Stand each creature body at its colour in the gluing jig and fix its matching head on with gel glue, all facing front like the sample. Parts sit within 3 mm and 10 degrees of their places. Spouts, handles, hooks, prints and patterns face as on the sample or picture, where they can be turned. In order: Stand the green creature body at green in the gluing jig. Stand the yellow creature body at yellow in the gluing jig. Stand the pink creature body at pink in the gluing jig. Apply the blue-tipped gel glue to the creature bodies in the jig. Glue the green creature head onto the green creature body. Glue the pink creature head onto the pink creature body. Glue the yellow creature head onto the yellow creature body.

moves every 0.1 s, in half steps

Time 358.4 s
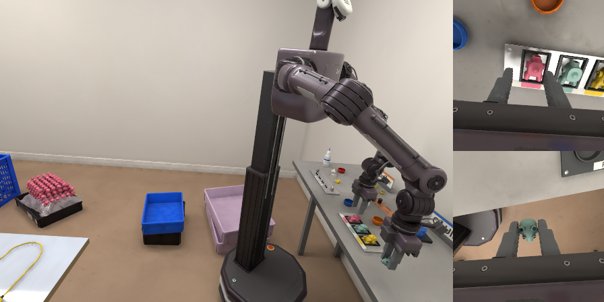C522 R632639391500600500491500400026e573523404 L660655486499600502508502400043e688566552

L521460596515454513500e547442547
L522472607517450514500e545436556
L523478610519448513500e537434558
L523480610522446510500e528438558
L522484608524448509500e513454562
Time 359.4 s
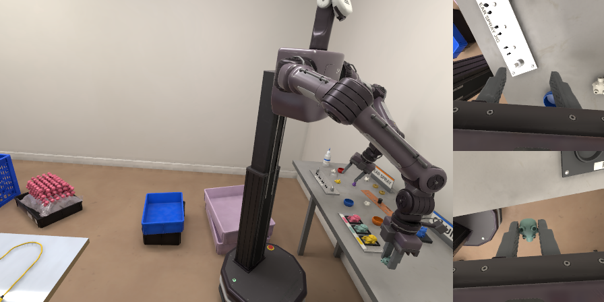C522 R632639391500600500491500400026e573523404 L673643544468591527581541458061e697540587

L522494607531454501500
L523494606533456500500
L523494606537456499500
L523496606538456496500e500486509
L522498607538458496500e503484503
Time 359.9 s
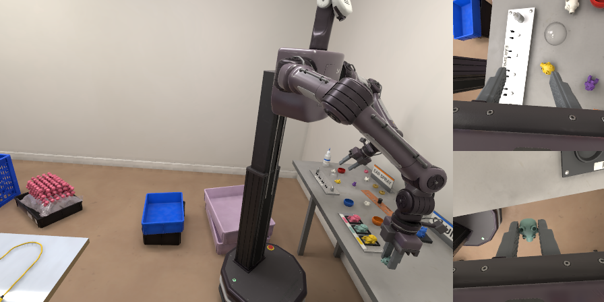C522 R632639391500600500490500400026e573523404 L680642574454580538588545511061e694534595

L523498606540460495500e506492493
L522500607541460495500e509496485
L521504605541462493500e515502474
L523504604542466492500e514516467
L522506607544468491500e508532464
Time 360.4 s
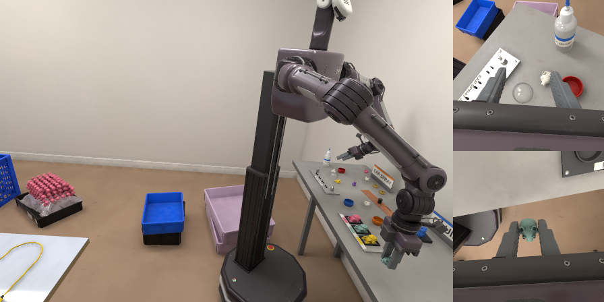C522 R632639391500600500491500400026e573523404 L687643604442566547577527558061e696534592

L516508605544470491500
L509512593538474492500
L500514577529482491500
L489516553517490494500
L478518530
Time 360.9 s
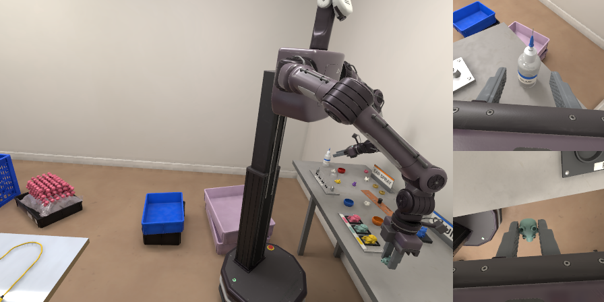C522 R632639391500600500491500400026e574523404 L689647627435554552563501578061e695547584

L482510513
hold
hold
hold
hold
hold
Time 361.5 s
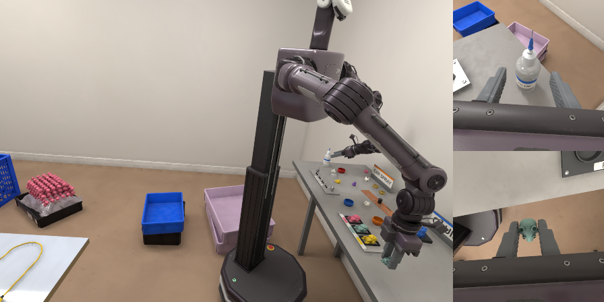C522 R632639391500600500490500400026e574523404 L687649628435554553563500578061e694548585

L495498498
hold
hold
hold
L483510512502500499500
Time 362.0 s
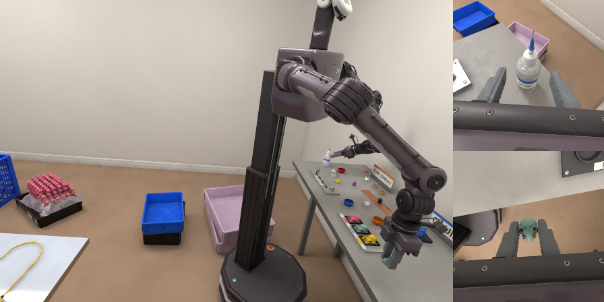C522 R632639391500600500490500400026e574523404 L686649628435555553563500578061e694548585

L469524525
L459530531
L456532535
L464524527
L477514517
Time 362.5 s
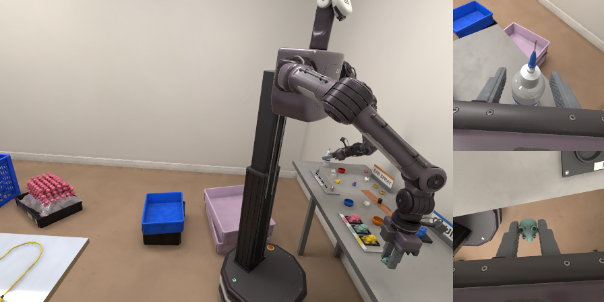C522 R632638392500600500490500400026e574523404 L677657636435554553563500578061e690553587

L488506508
L496502500500502500500
hold
L497498499500500500478
hold
hold
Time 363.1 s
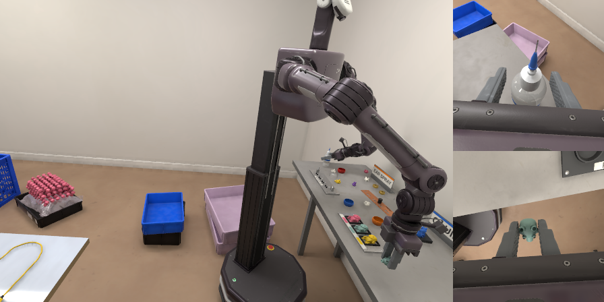C522 R632639391500600500491500400026e574523404 L676658637435554554564500577061e689554587

hold
hold
hold
hold
hold
L497474499
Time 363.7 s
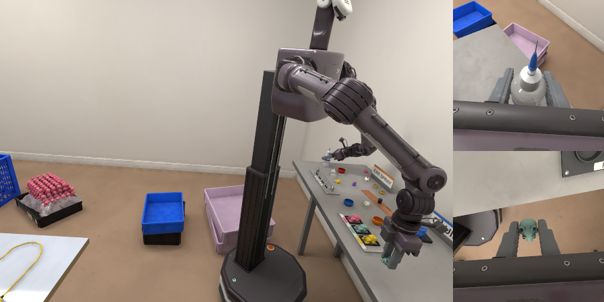C522 R632639391500600500490500400026e574523404 L676658637435554554564500577041e689554587

L497448497499500498500
L495438480495500494500
L493440455488500488500
L491452421478498479500
L488470391470498472500
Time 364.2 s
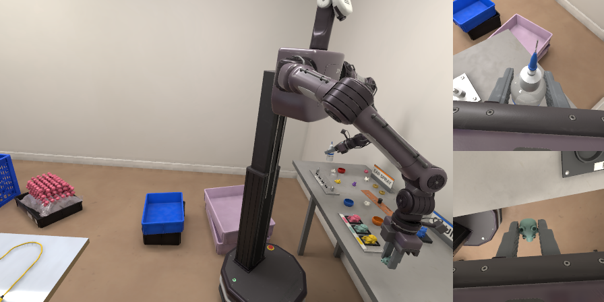C522 R632639392500600500491500400026e574523404 L676644627441565548563501577041e690530603

L487482379466500469500
L488490376466500467500
L490494375466500467500
L492496374466500467500
Re505502502 L492498374466500467500e475484522
